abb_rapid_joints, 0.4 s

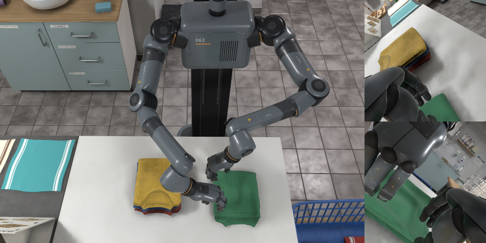R joints 52 26 -35 66 87 -68 -59, 665 -28 73, 7 19 -98, 7 98 19, 27, tips 17 25 123, 25 68 125, 6 69 125, -15 69 121. L joints 63 42 -65 99 84 -67 -23, 539 7 79, -1 21 -98, -3 98 21, 27, tips 17 -25 124, 25 -68 125, 6 -69 125, -15 -69 121. Torso joints 718. Base. Camera 1210 -100 1284, -60 -3 -80, -1 100 -3
T_ROB_R: MoveAbsJ [52.5,25.9,-34.9,66.3,87.0,-68.5,-58.8], vmax, fine, tool0;
T_ROB_R: g_MoveTo 27.1;
T_ROB_R: Set_thumb [16.8,24.9,123.4];
T_ROB_R: Set_index [25.5,68.4,124.5];
T_ROB_R: Set_middle [5.6,68.6,124.6];
T_ROB_R: Set_ring [-14.6,69.1,120.8];
T_ROB_L: MoveAbsJ [62.8,42.1,-64.9,99.1,84.0,-66.8,-23.5], vmax, fine, tool0;
T_ROB_L: g_MoveTo 26.6;
T_ROB_L: Set_thumb [16.6,-25.2,123.7];
T_ROB_L: Set_index [25.4,-68.1,124.8];
T_ROB_L: Set_middle [5.6,-68.5,124.8];
T_ROB_L: Set_ring [-14.6,-69.1,121.1];
Set_torso [718.1];
Set_base [0.0,0.0,0.0];

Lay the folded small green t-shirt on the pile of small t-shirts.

T_ROB_R: MoveAbsJ [55.1,22.0,-32.7,56.8,91.7,-70.7,-69.5], vmax, fine, tool0;
T_ROB_R: g_MoveTo 27.3;
T_ROB_R: Set_thumb [16.5,24.5,124.0];
T_ROB_R: Set_index [25.0,68.6,124.5];
T_ROB_R: Set_middle [5.6,68.8,124.7];
T_ROB_R: Set_ring [-14.9,69.2,120.9];
T_ROB_L: MoveAbsJ [63.0,38.9,-65.7,96.8,83.4,-66.1,-25.5], vmax, fine, tool0;
T_ROB_L: g_MoveTo 26.9;
T_ROB_L: Set_thumb [16.6,-25.4,123.8];
T_ROB_L: Set_index [25.2,-68.1,124.6];
T_ROB_L: Set_middle [5.6,-68.7,124.9];
T_ROB_L: Set_ring [-14.9,-69.0,121.1];
